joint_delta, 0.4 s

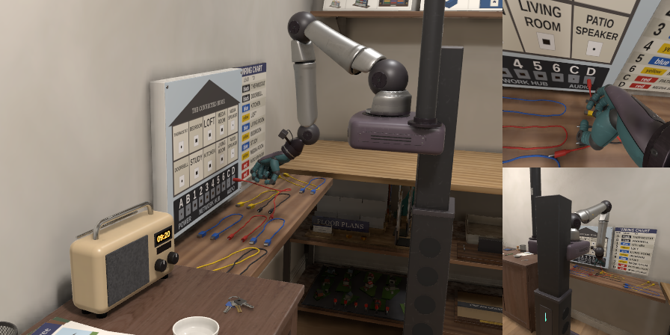R joints 22 65 -1 120 -31 -50 36, 468 -55 101, 16 41 -90, 94 -34 1, 12, tips 17 28 106, 18 66 108, 6 43 74, -10 40 66, -21 39 60. Torso joints 865. Base. Camera -117 1757 624, 32 -92 -24, -94 -33 1

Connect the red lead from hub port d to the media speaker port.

R531527472464274507489499t500500500m500500499r500500500l500500500
